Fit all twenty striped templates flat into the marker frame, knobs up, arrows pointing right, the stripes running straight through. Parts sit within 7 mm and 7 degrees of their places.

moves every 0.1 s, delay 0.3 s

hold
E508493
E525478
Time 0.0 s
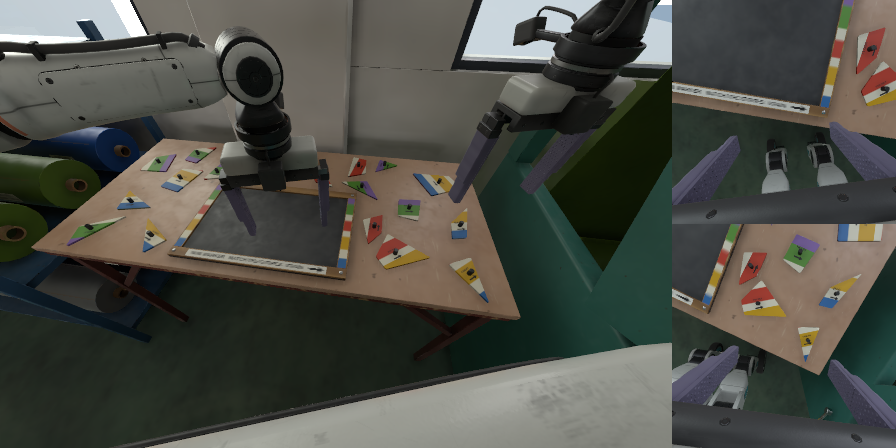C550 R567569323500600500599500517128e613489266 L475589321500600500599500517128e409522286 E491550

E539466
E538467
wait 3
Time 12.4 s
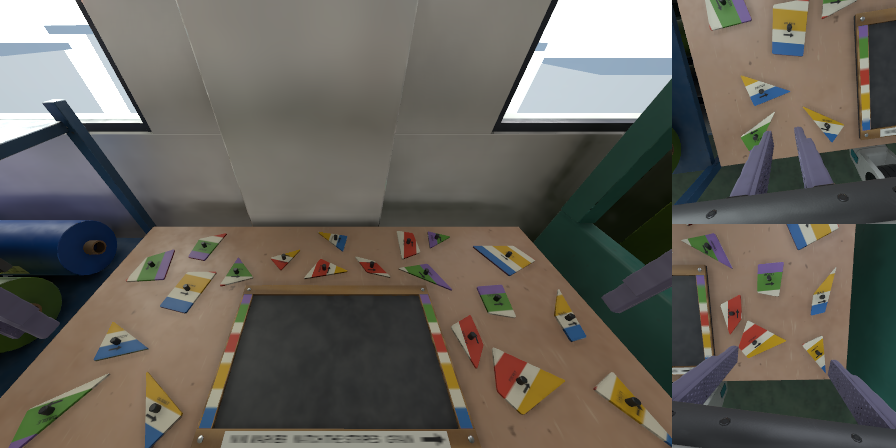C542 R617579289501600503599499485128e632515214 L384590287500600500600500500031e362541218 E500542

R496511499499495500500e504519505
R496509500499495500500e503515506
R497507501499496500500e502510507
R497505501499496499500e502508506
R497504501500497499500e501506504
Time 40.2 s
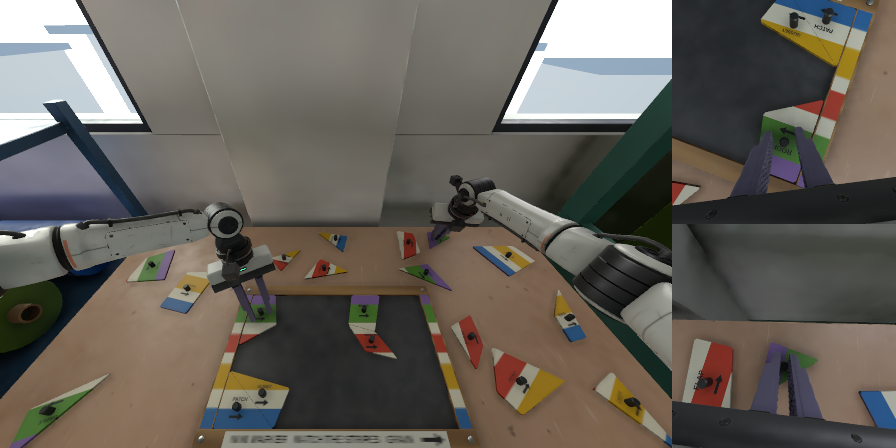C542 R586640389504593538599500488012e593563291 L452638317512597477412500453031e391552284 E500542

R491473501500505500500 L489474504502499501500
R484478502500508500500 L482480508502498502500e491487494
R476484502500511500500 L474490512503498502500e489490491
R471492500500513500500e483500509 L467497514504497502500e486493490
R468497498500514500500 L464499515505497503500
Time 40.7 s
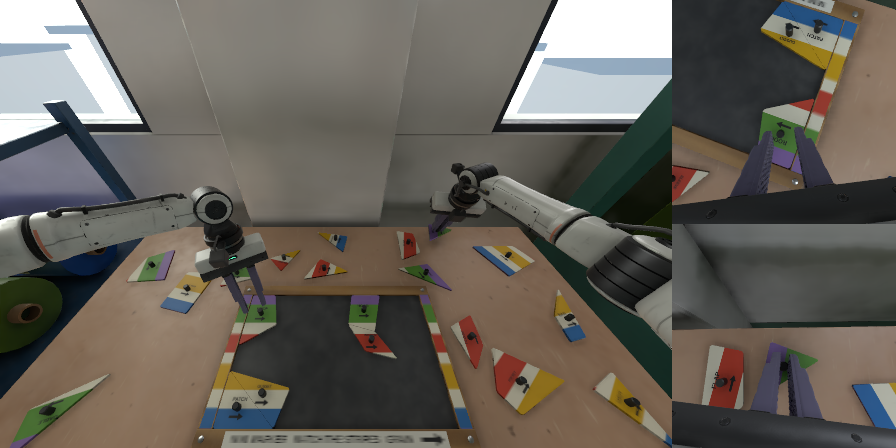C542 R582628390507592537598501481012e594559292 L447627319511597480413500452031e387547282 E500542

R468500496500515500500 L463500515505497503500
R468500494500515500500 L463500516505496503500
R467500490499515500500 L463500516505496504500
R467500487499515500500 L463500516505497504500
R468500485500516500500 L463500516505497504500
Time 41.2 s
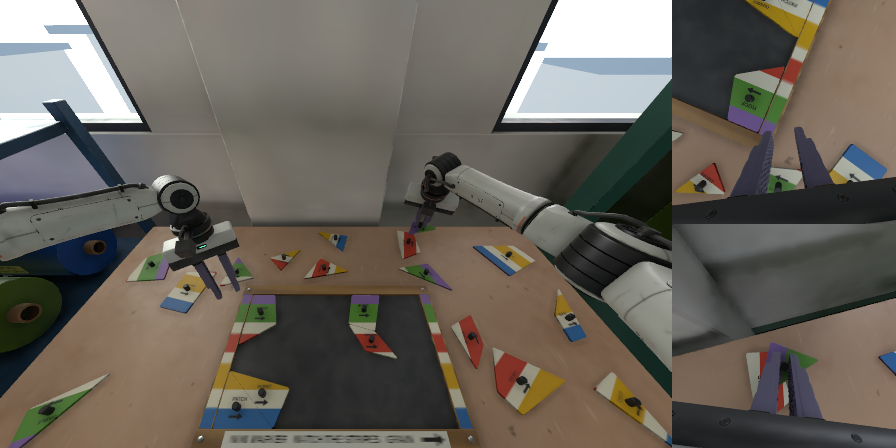C542 R567626389516592535591501458012e586558295 L430626326508599488415500447031e381544276 E500542

R468500483500516500500 L463500515505497504500
R467500480500515500500 L463500516505497504500
R467500477500515500500 L463500516505496503500e495495494
R468501474500515500500 L463500516505496503500
R467501471499515500500 L463499516505497504500
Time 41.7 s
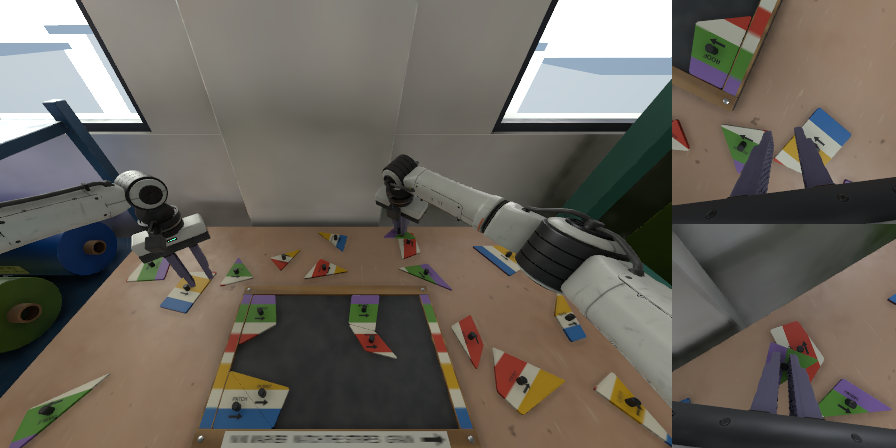C542 R547626379526592528572501431012e573559299 L408626336501600498419500441031e376544270 E500542

R467500468499516500500 L463500516505497504500
R468500466500516500500 L463500516505496504500
R468501464500515500500 L463500516505496505500
R468500461499515500500 L463500516505497505500
R467500458499516500500e481500499 L463500516505497504500
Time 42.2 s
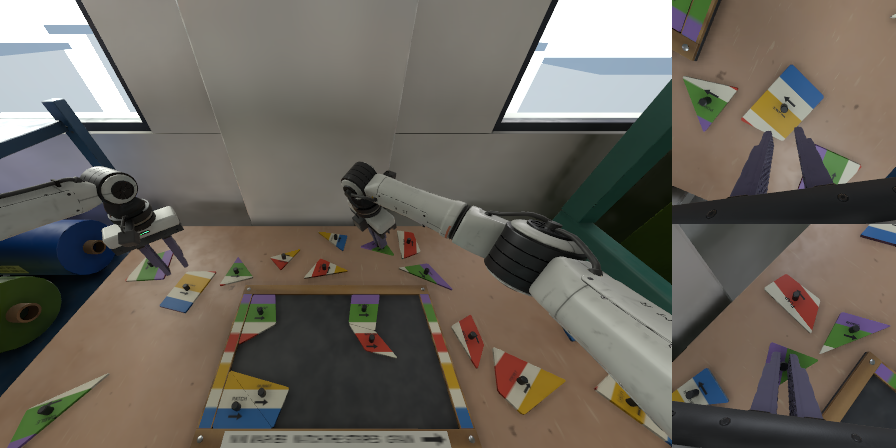C542 R529626363533592519549501413011e563561300 L387625345495600507423500436031e375543268 E500542

R467500456499516500500e483491501 L463500516505497504500
R468501455500515500500e484487502 L465501515504497504500
R470503454500514500500e484488502 L466503514504497504500
R475508459499513501500e486491501 L471507513504497504500
R481513469499510501500e488493500 L478512509503498503500
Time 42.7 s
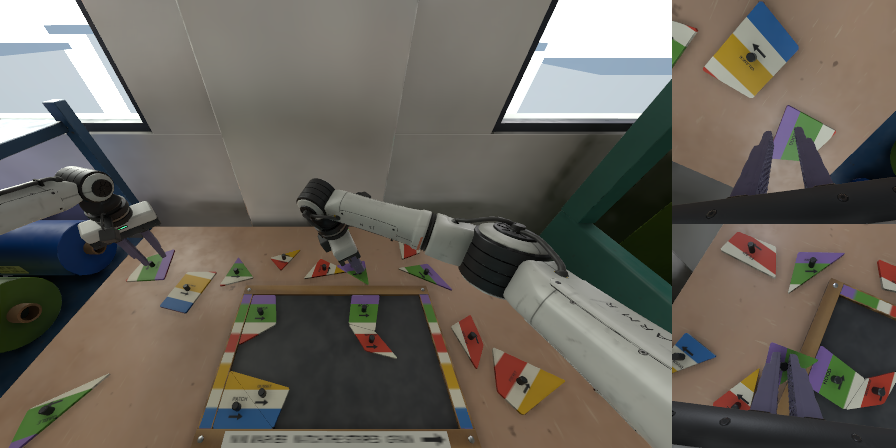C542 R511626340537592510522501403011e553560300 L367626353486598514427500431031e376544270 E500542

R488513481499506500500e489493500 L488512506502499502500
R495507492 L495507503
hold
hold
hold
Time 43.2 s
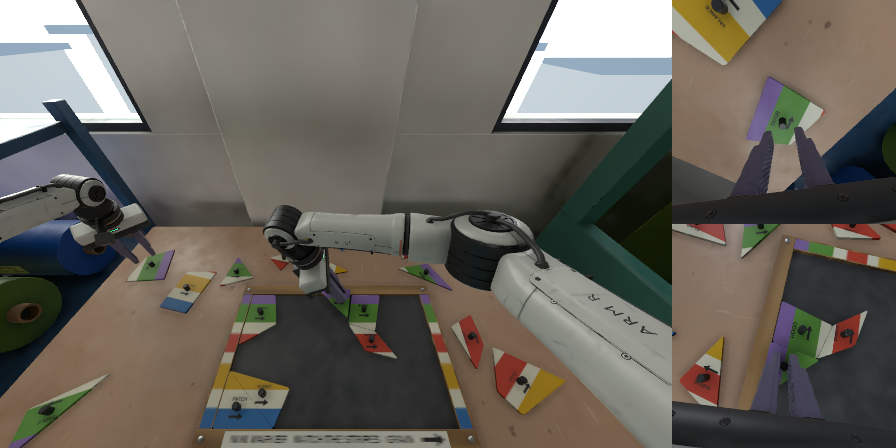C542 R502631325539592504508501400012e547556300 L357631357482597518430500429031e379547273 E500542

R501508500500500501500 L500507501
R501514499 L501513502
R501513499 L502515502
R500508500 L500514501501500501500
R501505501 L500512500
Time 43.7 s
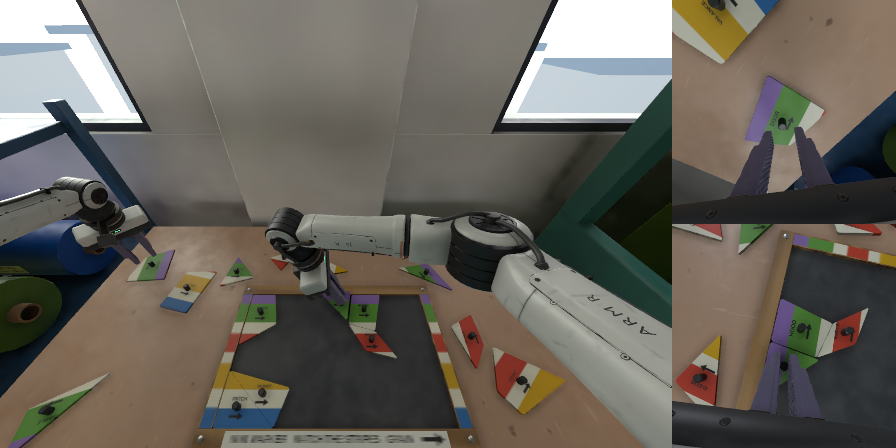C542 R503634325538593503507500400012e547558299 L357634358482597518430500429031e380549274 E500542

R501503502 L500509500
R501502501 L500505501
R500502500 L500503500
hold
hold
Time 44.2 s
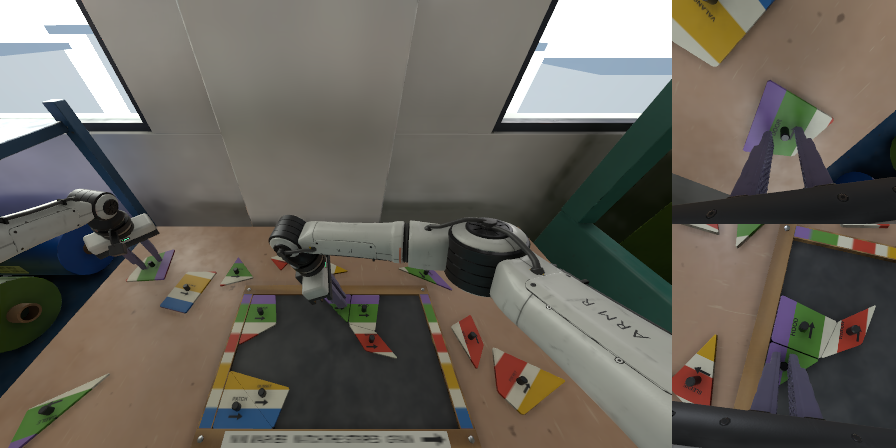C542 R503637325537593503507500400012e547559299 L357639358481596519430500429031e381552275 E500542

hold
R500500500500500500520 L500500500500500500469
hold
hold
hold
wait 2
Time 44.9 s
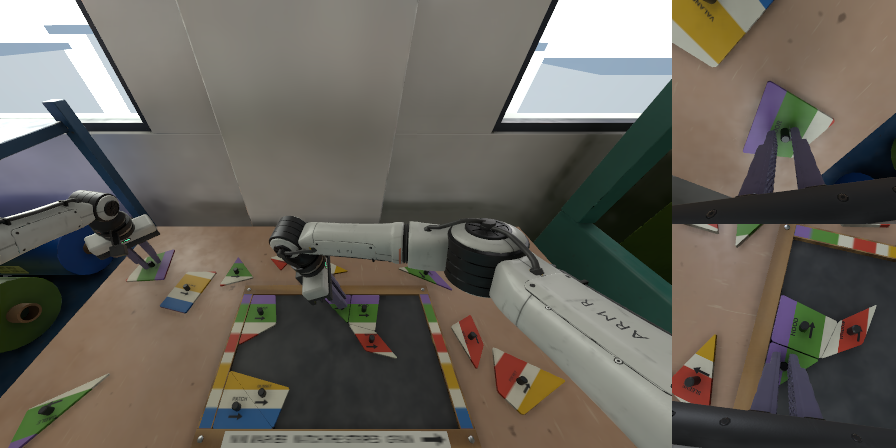C542 R503637325538593503507500400012e547559299 L357639358481596519430500429013e381552275 E500542

R501494500 L500494500
R501483500 L500483500
R503476502500500501500 L505475498500498500500
R508474503500500502500e513481506 L514473495500495500500
R514480505500500502500e519479506 L525477492500492500500e493485492
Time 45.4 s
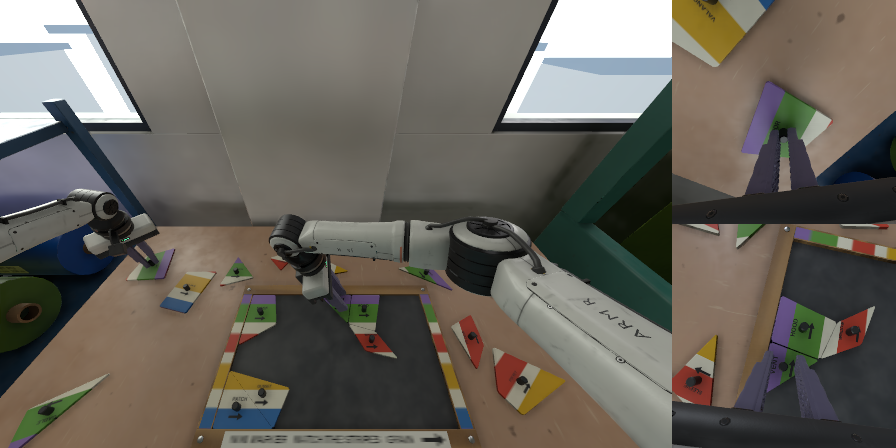C542 R503635325538593503507500400032e548559299 L357638358481596519430500429012e381551274 E500542

R520490508499499503500 L536484488499489499500e495486495
R523497510499499504500 L543491485499486499500
R526500511499500505500 L547496484499484500500
R527500511499500505500 L549499484499484500500
R527500510499499504500 L550500483500484500500
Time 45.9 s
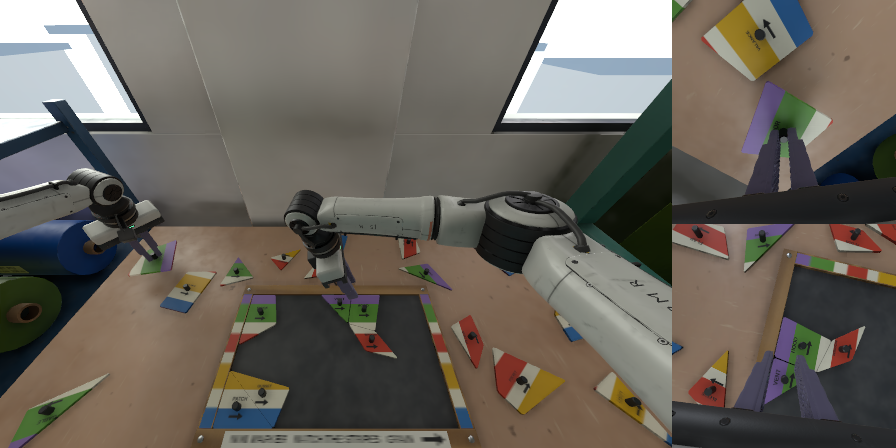C542 R512626329532595503509500400032e560550302 L372626353478596515443500418012e376543270 E500542

R526500510500499504500 L550500483500484499500
R526500511500499505500 L549500483499483499500e511498513
R527501511499500505500 L549500483499483499500e514498516
R527501511499500504500 L550500483499484500500e517501518
R527500511500499504500 L550500483500484500500e519502519
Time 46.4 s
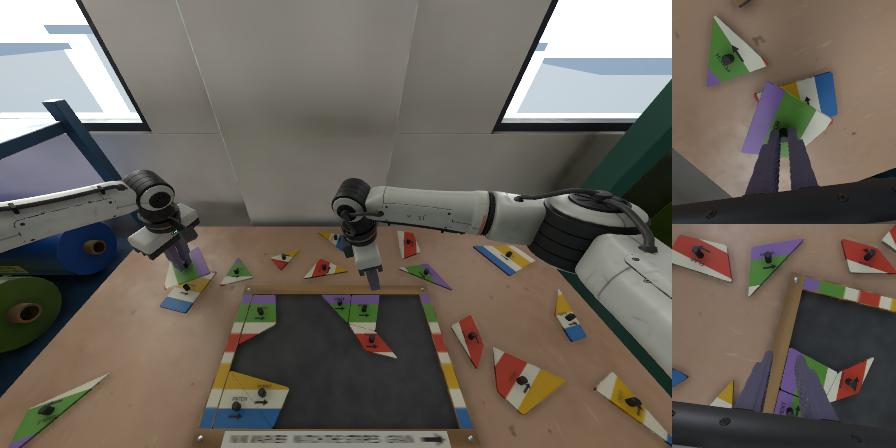C542 R526625335524597503510501400032e577549300 L399625344475596508471500404012e380543275 E500542

R527500511500499505500 L549500484500484500500
R527500510499499505500 L549500484500484499500
R527500511499499504500 L550500483499483499500
R527500511500500504500 L549500483499483500500
R526500511500500505500 L549500483500484500500
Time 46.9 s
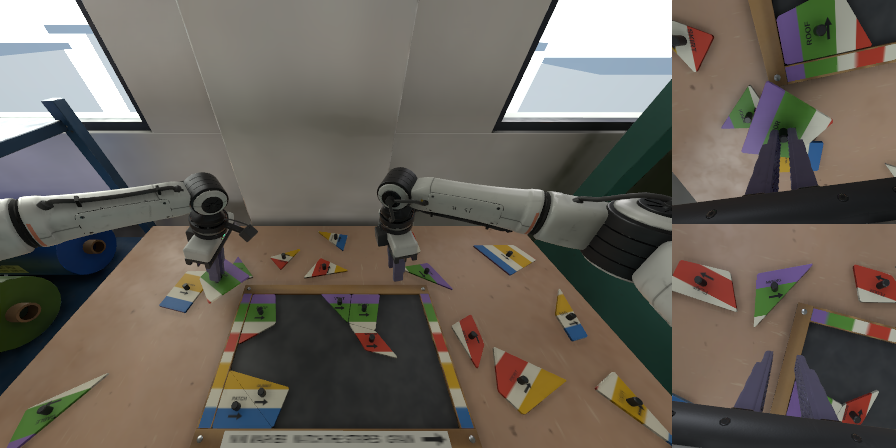C542 R541625341514599502511500401032e591549295 L427625335473596500501500400012e390544285 E500542

R527500510499499505500 L549500483500484500500e529502516
R527500511499499504500e514504490 L549500483500484500500
R526502511500499504500e512504492 L548501484500484499500
R525506509500499504500e511505492 L546504485500485499500
R521508509500500504500e507504495 L538508487500487500500
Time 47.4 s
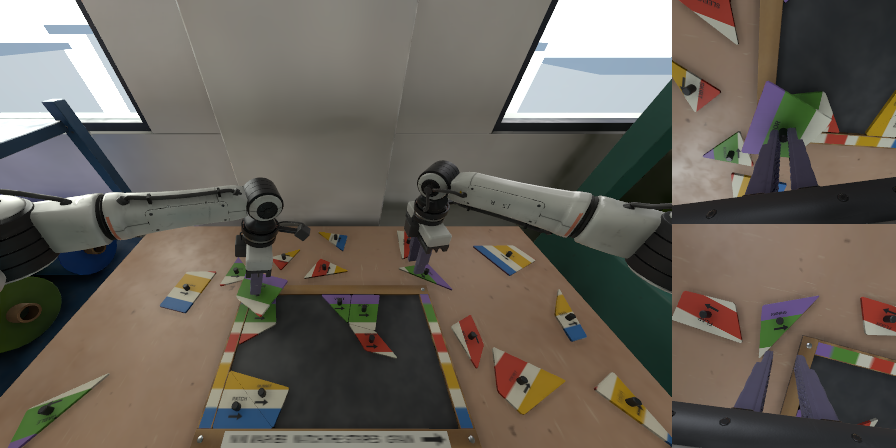C542 R556626347506600501513500401032e601550290 L454626326474596492532500405012e407547295 E500542

R515514507 L529514490500491500500
R510513504500500501500 L517514494500495499500
R504506501 L507506498
L501501499500499499500
hold
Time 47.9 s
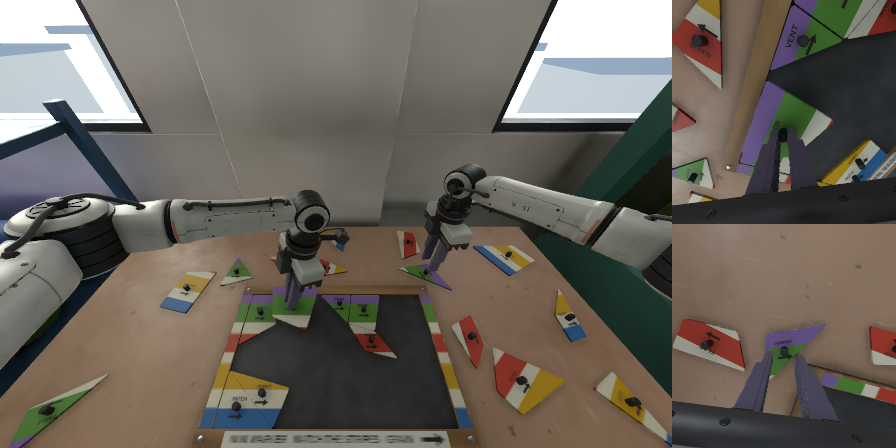C542 R566631351500600500513500401032e604553287 L472630319477596486550500414012e420552299 E500542

hold
R499507500 L500508499
R499513500 L499516499500500501500
R500516500 L499515499
R500514500 L499509500
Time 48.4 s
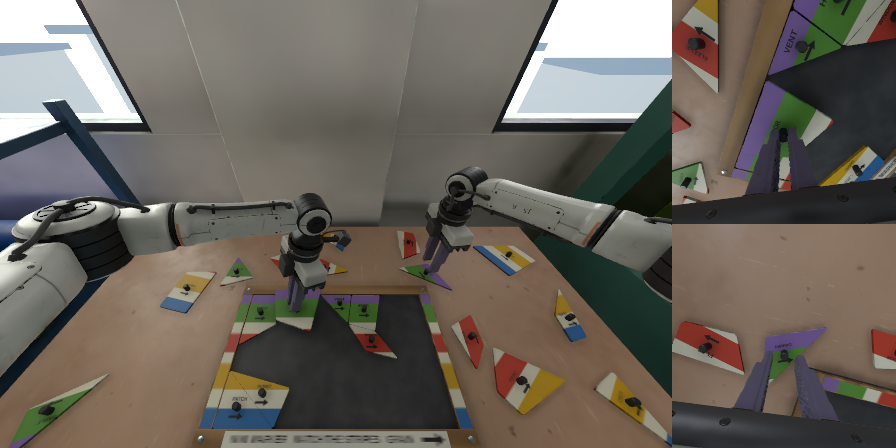C542 R566632351500600500513500401032e604553287 L473632319478596486551500414012e420553299 E500542

R500511500 L499504501
R500509500 L498503501
R500506500 L499502501
L499502501
L500501500
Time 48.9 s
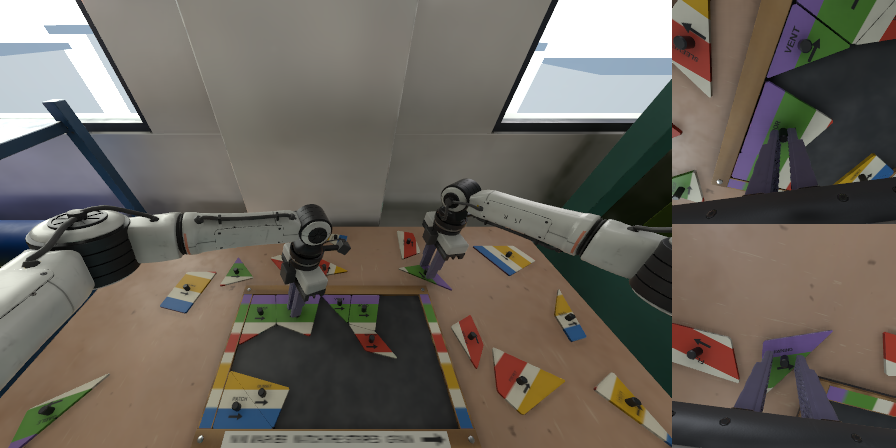C542 R566640351500600500513500401032e603556287 L472637319477596486551500414012e421556298 E500542

hold
hold
R500500500500500500469 L500501500500500500519
hold
hold
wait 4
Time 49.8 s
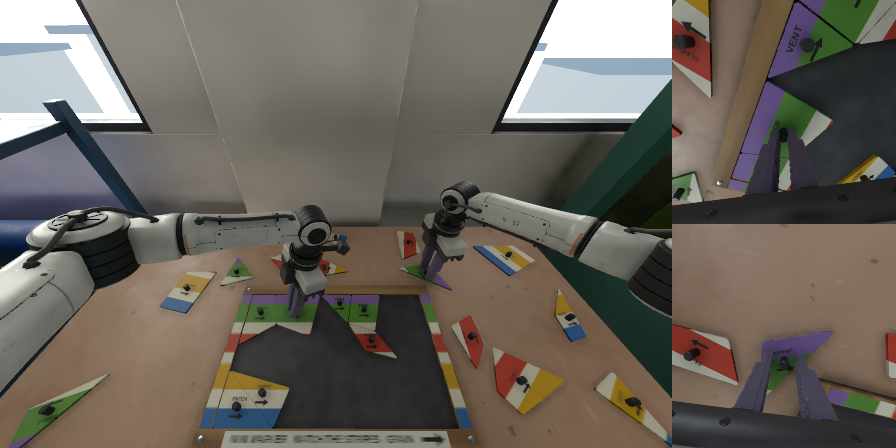C542 R566640351500600500513500401023e603557287 L472638319477596486551500414030e421556298 E500542

hold
R500494500 L499494500
R499484500500499500500 L499483500
R496476497500496500500 L495475504501500499500
R492473492500491500500 L487474509501500498500
R486476487499484500500 L477480515501500497500
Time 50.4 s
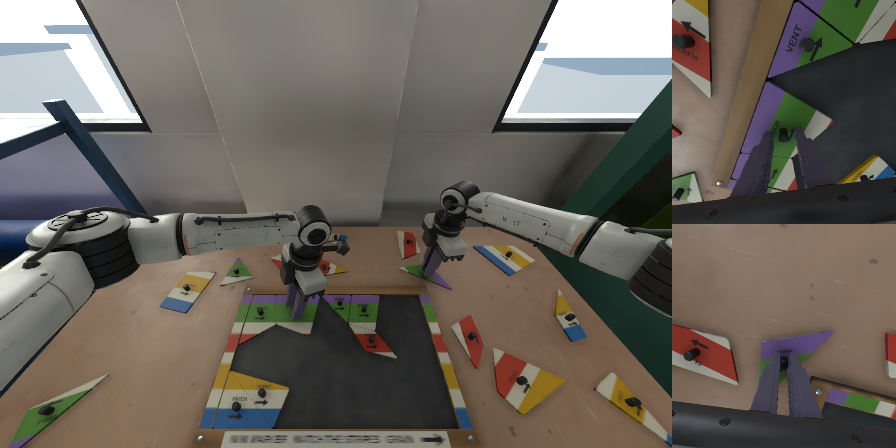C542 R566639351500600500513500401011e603556287 L472637319477596486551500414031e420555298 E500542

R479482481499477500500 L467490522502500495500
R474489476499472500500 L460497527503501494500e466493487
R472496474500470500500 L456500530504501494500e467495485
R471500473500469500500 L455500531504500494500e468496483
R471501473499468500500 L454501531504500494500e473498484
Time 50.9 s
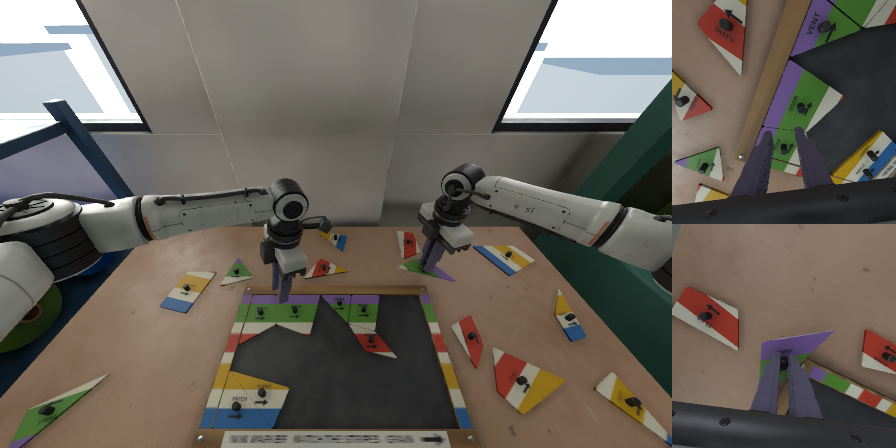C542 R558626344500600500542500409011e606551286 L460626327483598489551499414031e406549294 E500542

R471502474499469500500 L455502531504500494500
R472505475499471500500 L458505529504500494500
R477511479499475500500 L465509525504500495500
R483515485499481501500 L473514518503500496500
R490513490500488501500 L484513511502500498500
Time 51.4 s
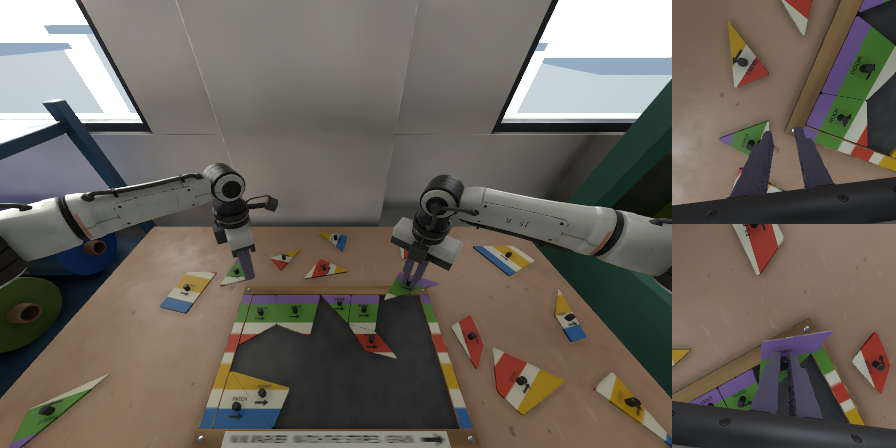C542 R542627330500600500585500448011e604551288 L435627344495600496550499414031e393549287 E500542

R496506496 L494506505
hold
R500500500 L500500500
hold
hold
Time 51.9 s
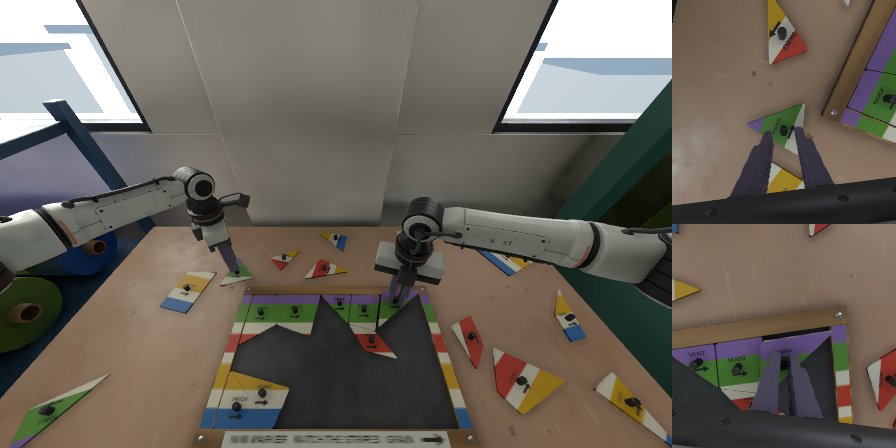C542 R536632323500600500596500471011e602554289 L425632351500600500550500414031e392551285 E500542

R500508500 L500507500
R501515500500501500500 L500513500
R501514500 L500515500
R499508501500500500500 L500514500
R499504502 L500511500
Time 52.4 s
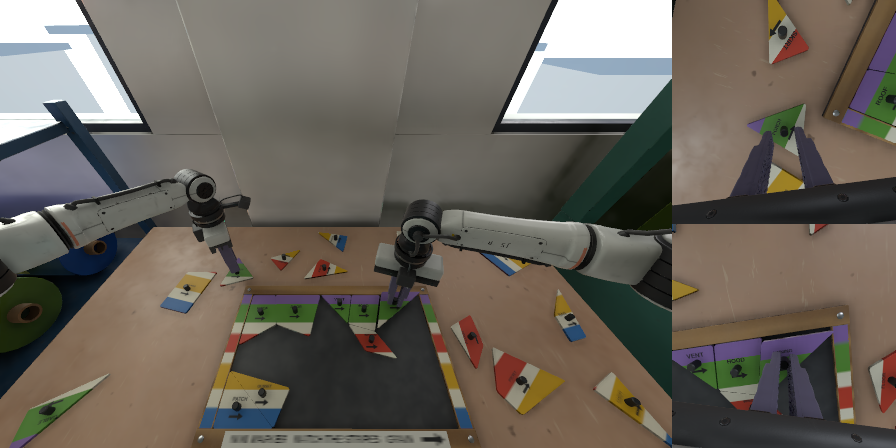C542 R536635323500600500596500470011e601555288 L425635351500600500550500414031e392553285 E500542

R498502502 L500508500
R499502501 L501506500
R500502501
L500501500
hold
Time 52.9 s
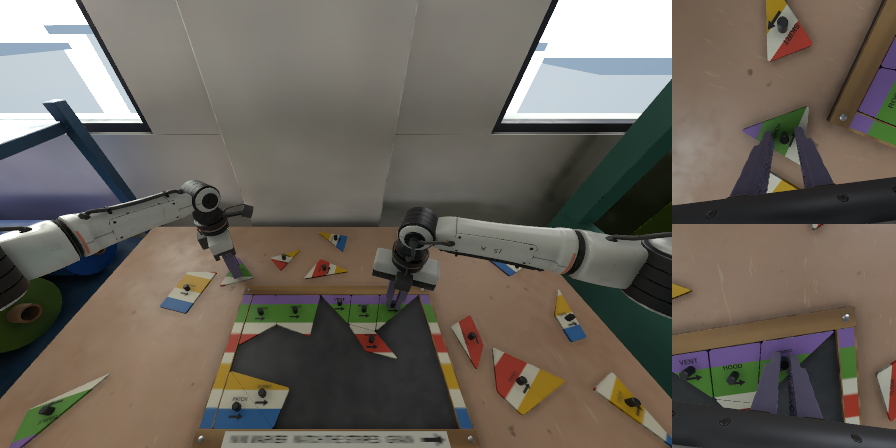C542 R535638324500600500596500470011e600557289 L425640351500600500550500414031e393555285 E500542

hold
hold
R500500500500500500520 L500500500500500500469
hold
hold
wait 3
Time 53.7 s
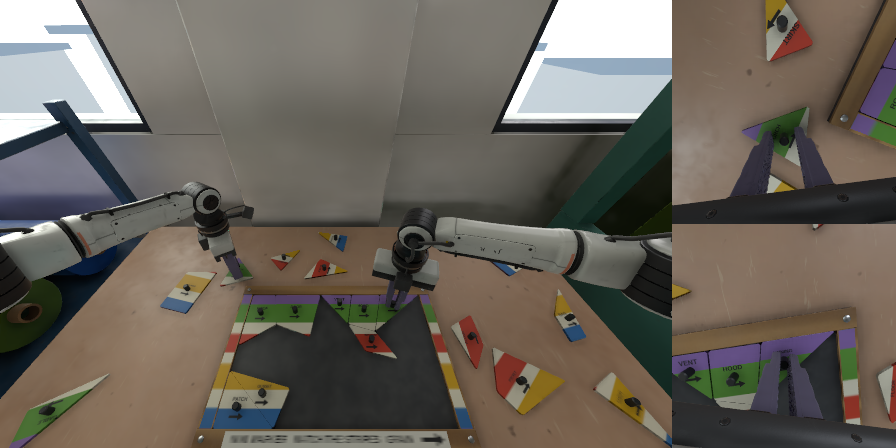C542 R536638324500600500596500470011e600557289 L425641351500600500550500414018e393555285 E500542

R500494500 L500494500
R500484499 L501483499e496489500
R504476496499500500500 L506475497
R511474491 L513473493
R521479486498500501500 L523476488
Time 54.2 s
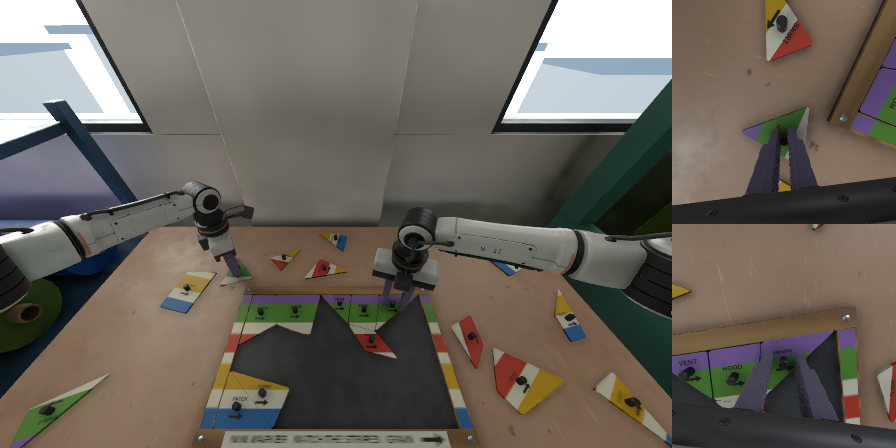C542 R536636324500600500596500470031e601555289 L425639351500600500550500414012e392553285 E500542

R529488479496499501500 L533482482
R535495474495499501500 L541488479
R538499472495499501500 L545495476
R540500471494499501500 L546499475e512498509
R540500471494499501500 L546501475
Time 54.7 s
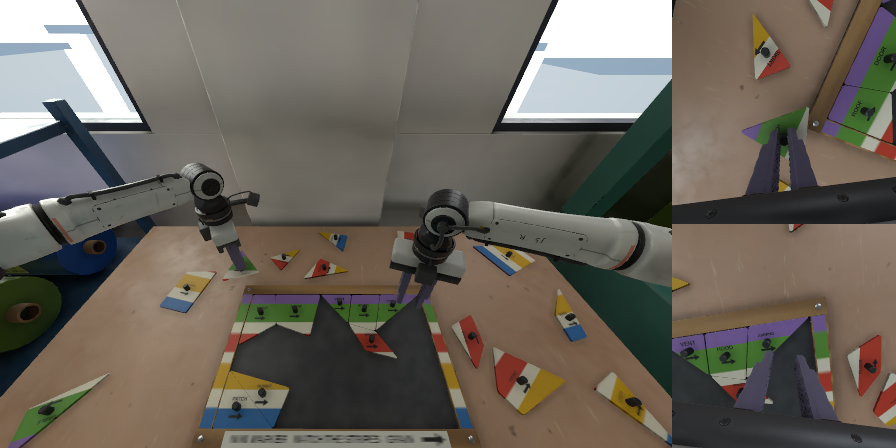C542 R546626317499600496596500471031e613550280 L437626345500600500550501414012e392549286 E500542

R540500471494499502500 L547500476
R540501471495500501500 L547500475
R540501471495500501500 L546500475
R540500470494499501500 L546500475
R539500471494499501500 L545502476
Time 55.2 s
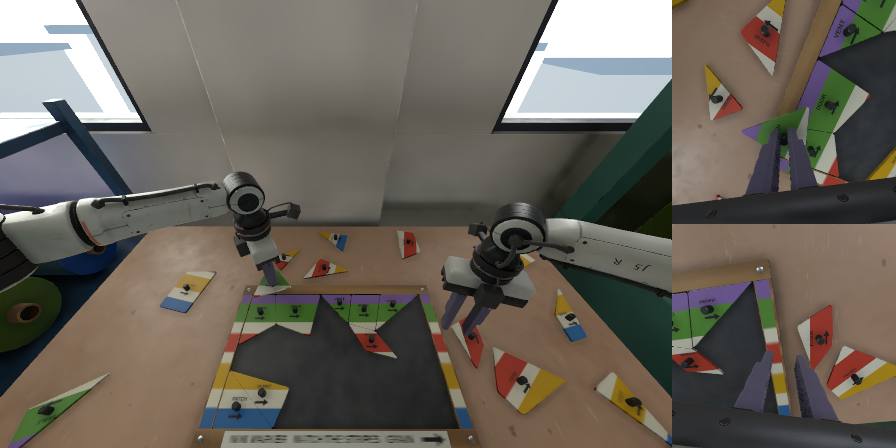C542 R568625301496599486596500473031e629548259 L463625331500600500550500414012e401550292 E500542

R537502473495499501500 L543506477500499499500e530504511
R532507477496499500500 L536511481
R524513483497499500500 L527514486
R515513490498500500500 L516513491
R506507496 L507507497
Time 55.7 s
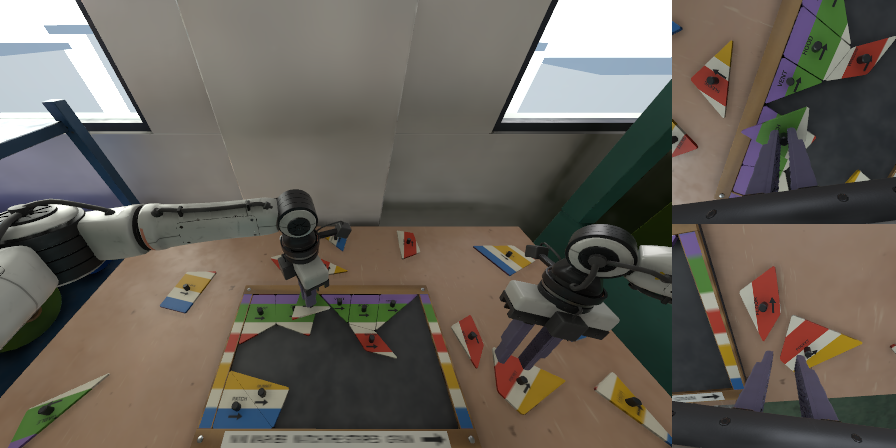C542 R589626285493597478597500474031e636544239 L487627318500600500551500414012e416553298 E500542

hold
hold
hold
hold
hold
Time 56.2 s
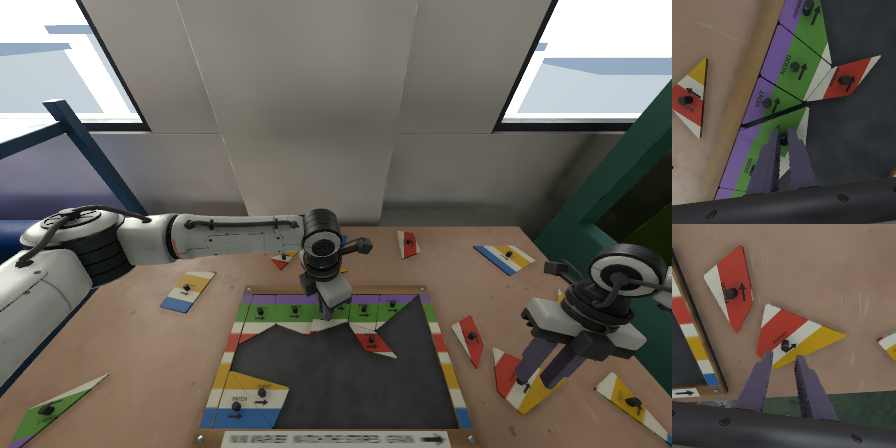C542 R594631282493597475597500474031e636543237 L493632315500600500551500414012e420555298 E500542

R500500501
hold
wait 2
R500507500 L500509500500500501500
R501513500499499500500 L500516500
R501515500 L501515500
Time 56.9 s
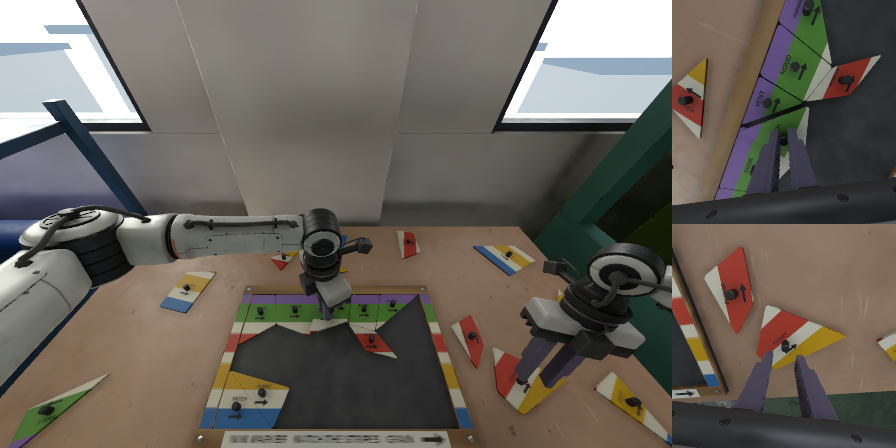C542 R594631282494597475597500474031e636544237 L493632315500600500551500414012e420555298 E500542

R500514500 L501509500
R500512500 L500504502
R500509500 L499502503
R500506500 L499502502
R500503500 L500502501
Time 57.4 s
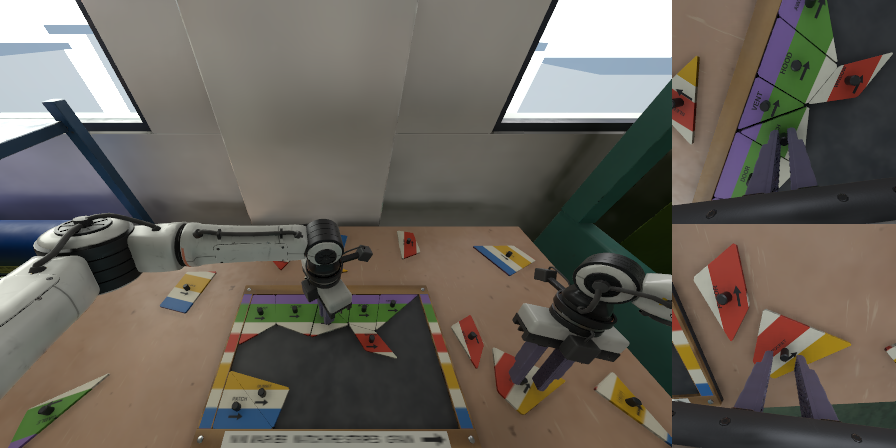C542 R595638282494596474597500475031e636545240 L493638316500600500551500414012e421558298 E500542

hold
L500501500
hold
hold
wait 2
R501500500
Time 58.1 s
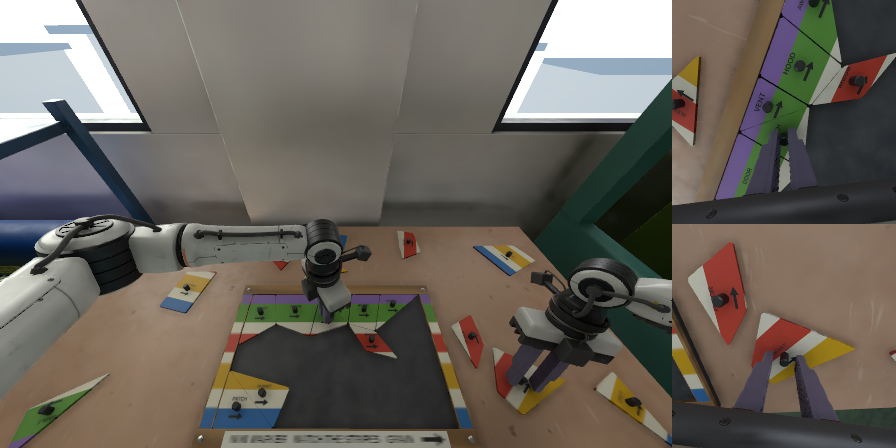C542 R595639282494596474597500475031e635546240 L493638316500600500551500414012e421558298 E500542

hold
hold
hold
R500500500500500500469 L500501500500500500520
hold
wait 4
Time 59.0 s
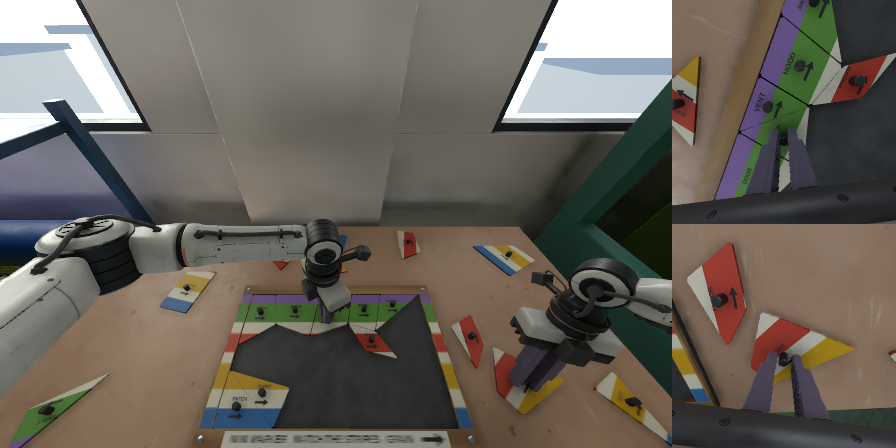C542 R595639282494596475597500475012e635546240 L493638316500600500551500414020e421558298 E500542

R499494500 L500493500
R499483500 L499483500
R494475500500501500500 L495476501500501500500
R485474500500502500500 L490474503500503500500
R473477503500504500500 L481478504500505499500
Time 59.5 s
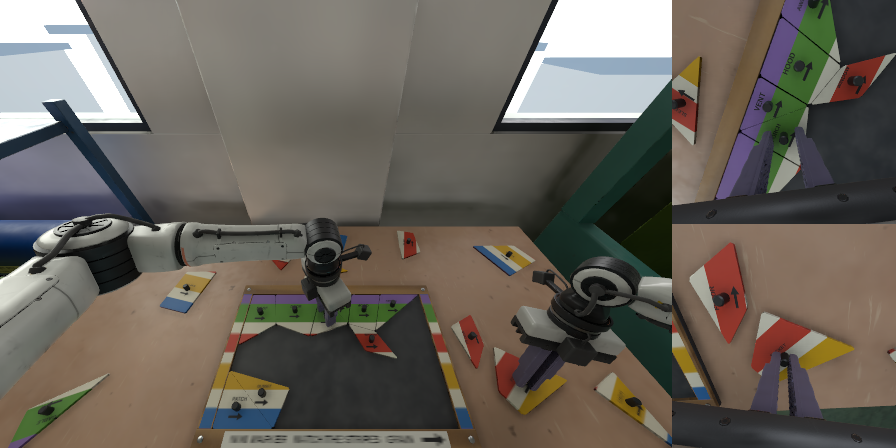C542 R595636282494597475597500475012e636545239 L493635316500600500551500414032e421557298 E500542

R461484504499505501500e496499522 L473487506501507498500
R452491505499506501500e492503531 L467495507501509498500
R448496505500507500500e489507535 L464499508501510498500
R446499504500507500500e486508538 L462500508501510497500
R446500506500508501500 L462500508501511497500
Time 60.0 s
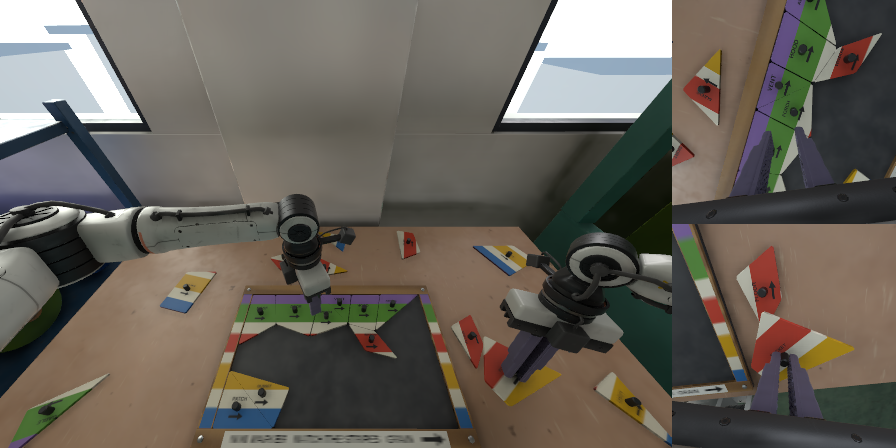C542 R578626284492596475595500467012e634545247 L481626319502600501541500409032e408552295 E500542

R445500505500508501500 L462500508500511497500
R446500505500507501500 L463500508500510497500e472495480
R446499505501507501500 L462500508501510498500e474493480
R446499505501508501500 L462500508501510498500
R446500505500508500500 L462500508500510497500
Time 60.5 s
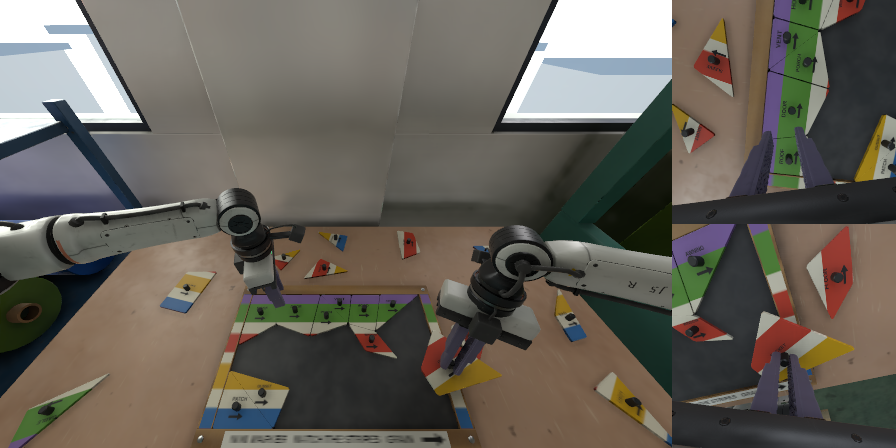C542 R548626286489596476589499455012e623550269 L460626323509600501522499403032e390550284 E500542

R446500506500507500500 L463500509500510497500
R446499506500507501500 L462500508500510497500
R446499505500507501500 L462500507500511498500
R446500505501507501500 L462500508500511498500
R446500505501508501500e455502520 L462500508500510497500
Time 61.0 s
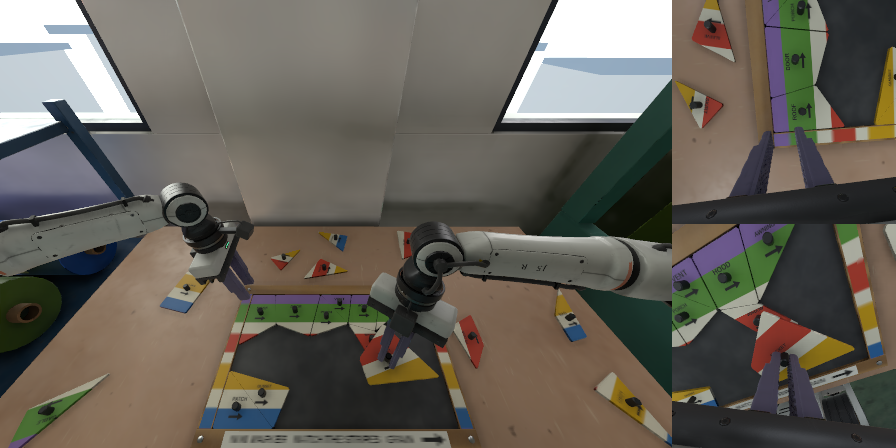C542 R521625288486597478583499444012e606554285 L442626327514599500505500400032e381549275 E500542

R446500505500508501500 L463500508500510497500
R446499505500507501500 L463500508500511497500
R447499506501507501500 L462500508499511498500
R447499506501507501500 L462500508499510498500e500497501
R448501505501507500500 L464501508500510498500
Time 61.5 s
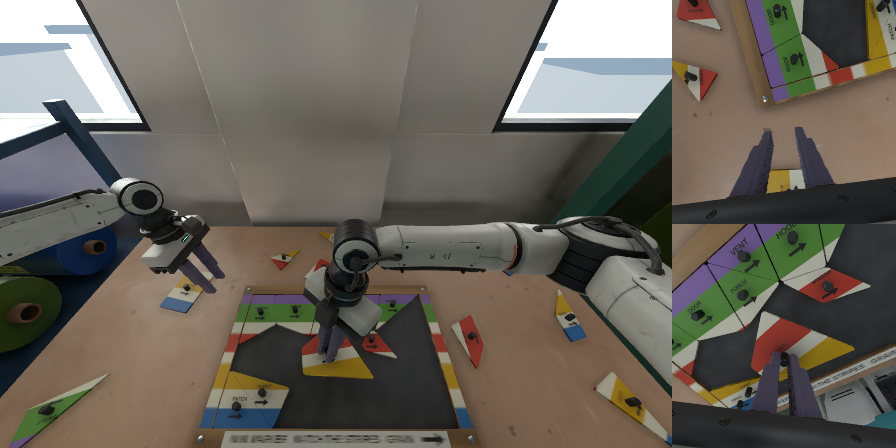C542 R491626291483596480574499433012e580557298 L421626331519598497485500401032e375548267 E500542

R450504505501507500500 L465503508500510498500
R458508505501506501500 L471508506499508498500
R469513504500505501500 L479513505499506499500
R481513503500503501500 L487513503500504500500
R493507502 L494506501
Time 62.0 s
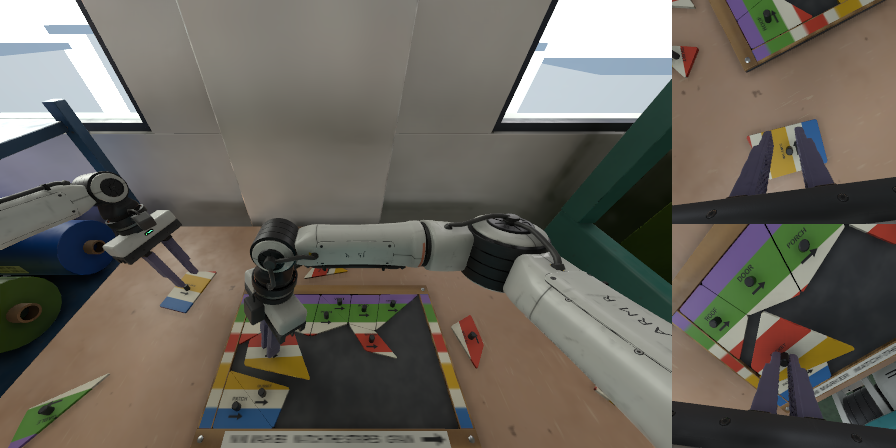C542 R461627293481597483564499423012e549559300 L400627336524597491465499406032e376549268 E500542

L498501500
R501500500
hold
R500505500 L500504500
R500513498 L500510500
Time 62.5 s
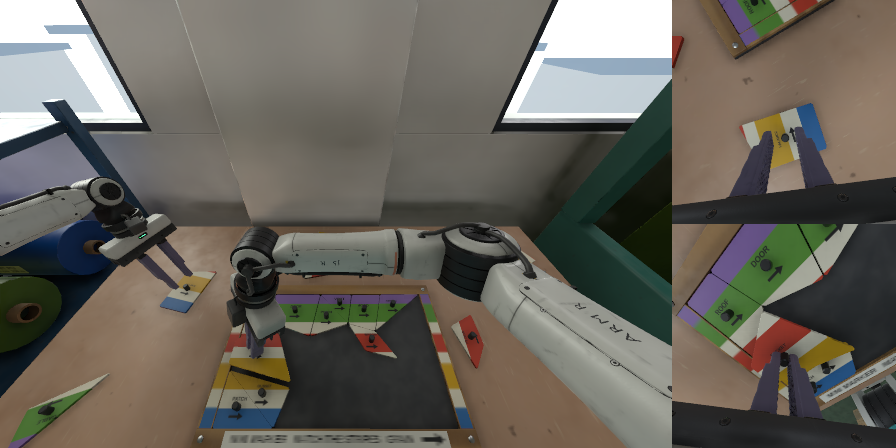C542 R456630294479596483562500421012e545560298 L396630336523597490462499408032e377551270 E500542

R500516498 L501515501501500499500
R499511499 L501515501
R499506500 L500513500
R499504501 L500510500
R499503501 L500507500
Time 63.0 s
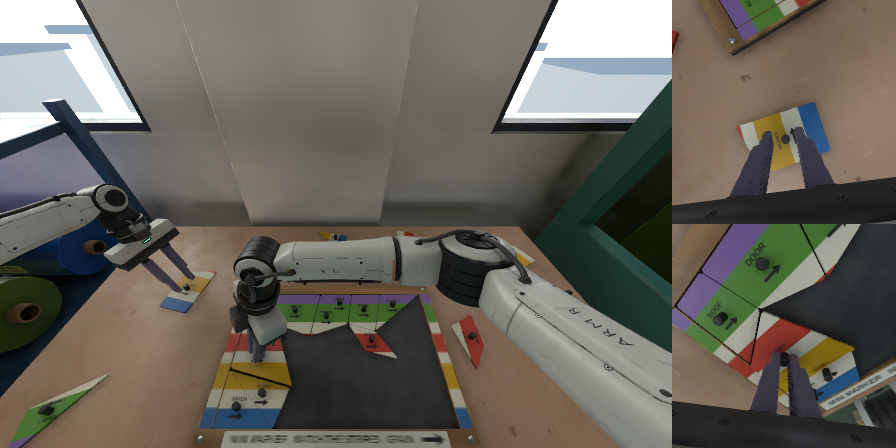C542 R456636294479596483562500422012e544563297 L396636336524597491462500407032e377553270 E500542

R499502500 L500504500
R500501500 L500502500
hold
hold
hold
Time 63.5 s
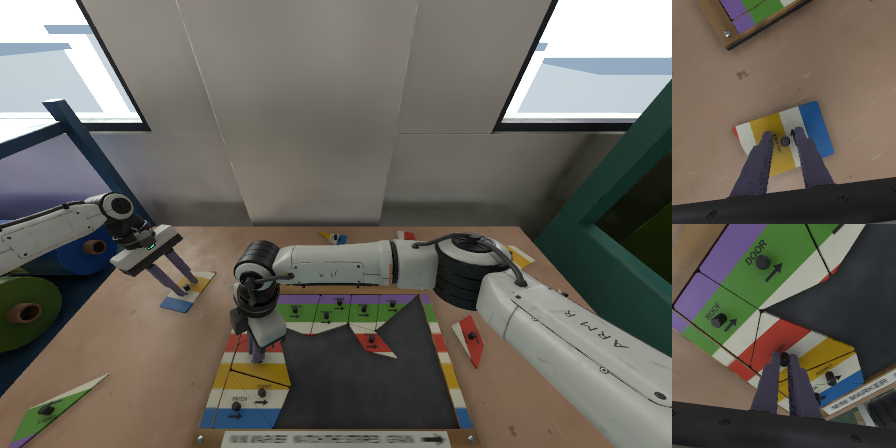C542 R455637294479596483562500422012e543564297 L396639337524597491462501408032e378554270 E500542

R500501500500500500520 L500500500500500500468
hold
hold
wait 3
R500493500 L500494500
R501483501 L501483500
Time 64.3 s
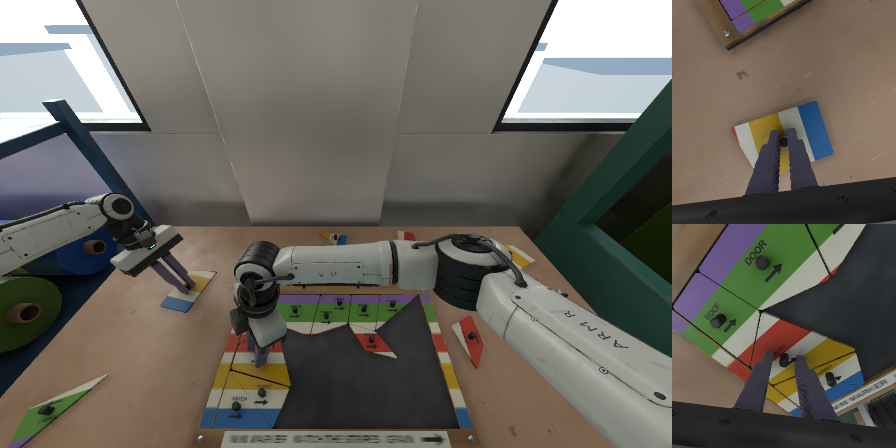C542 R455638294479596483562500422032e543564297 L396639337524597491462501408012e378554270 E500542

R505476504500502500500 L506475498500499500500e494487495
R510474508500505500500 L514473494
R517479514500508500500 L525477491499499500500
R525490521500511500500 L536484487
R530497526500514500500 L543490484500498499500
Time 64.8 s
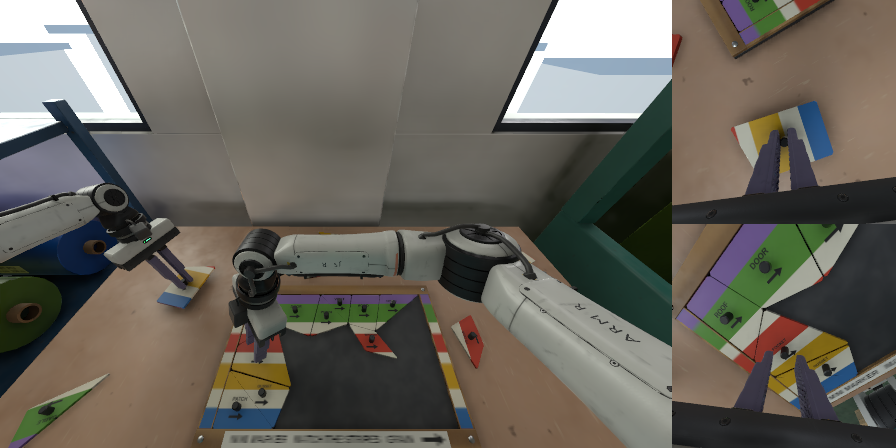C542 R457629296479596484559500419032e547559299 L399631335524597491463501407012e376550268 E500542

R533500529500516500500 L548495482500498499500
R534500529500516500500 L549499481499498499500e500499500
R535500529500516499500 L550500481499498500500e503498505
R535500530500516499500 L550500481500498500500e504500506
R534500530500516500500 L550500481500498499500e508503511
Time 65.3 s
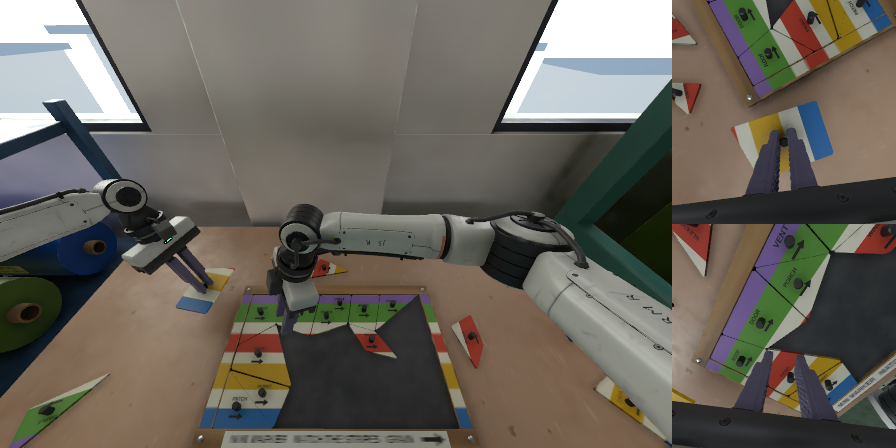C542 R472626308475596490539500408032e560558301 L420626328524597492466501406012e374549265 E500542

R534500530500517500500 L550500481499498499500e510505513
R535500530500517500500 L550500482499498499500e513505516
R535500529500516500500 L550500481500498499500e515503518
R535501529500516500500 L549500481500498500500
R535500530500516499500 L549499481500498500500
